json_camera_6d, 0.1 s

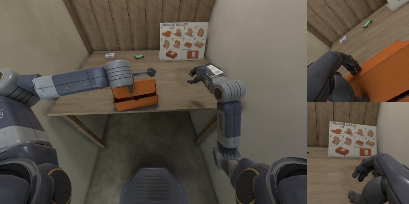R 200 -131 549, -39 6 92, 40 -89 22, 27, tips 15 25 124, 24 68 125, 6 68 125, -10 41 66, -21 39 59. L -119 -85 529, -5 46 89, 23 87 -44, 54, tips 14 -12 125, 23 -81 126, 6 -80 125, -10 -40 64, -21 -39 58. Base. Head 0 50. Camera 497, 0 -64 -77
{"right": {"position": [0.200, -0.131, 0.549], "rotation": [-0.831, -0.452, -0.324, 0.397, -0.890, 0.223], "gripper": 0.027, "thumb": [0.015, 0.025, 0.124], "index": [0.024, 0.068, 0.125], "middle": [0.006, 0.068, 0.125], "ring": [-0.010, 0.041, 0.066], "little": [-0.021, 0.039, 0.059]}, "left": {"position": [-0.119, -0.085, 0.529], "rotation": [0.972, -0.177, 0.152, 0.227, 0.870, -0.438], "gripper": 0.054, "thumb": [0.014, -0.012, 0.125], "index": [0.023, -0.081, 0.126], "middle": [0.006, -0.080, 0.125], "ring": [-0.010, -0.040, 0.064], "little": [-0.021, -0.039, 0.058]}, "base": [0.000, 0.000, 0.000], "head": [0.001, 0.870]}

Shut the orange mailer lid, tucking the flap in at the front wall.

{"right": {"position": [0.243, -0.135, 0.554], "rotation": [-0.951, -0.239, -0.196, 0.224, -0.970, 0.096], "gripper": 0.027, "thumb": [0.015, 0.026, 0.124], "index": [0.024, 0.068, 0.125], "middle": [0.006, 0.068, 0.125], "ring": [-0.010, 0.041, 0.066], "little": [-0.021, 0.039, 0.059]}, "left": {"position": [-0.118, -0.079, 0.537], "rotation": [0.972, -0.180, 0.148, 0.219, 0.923, -0.317], "gripper": 0.035, "thumb": [0.015, -0.017, 0.124], "index": [0.023, -0.077, 0.126], "middle": [0.006, -0.075, 0.125], "ring": [-0.010, -0.040, 0.063], "little": [-0.021, -0.040, 0.057]}, "base": [0.000, 0.000, 0.000], "head": [0.002, 0.869]}
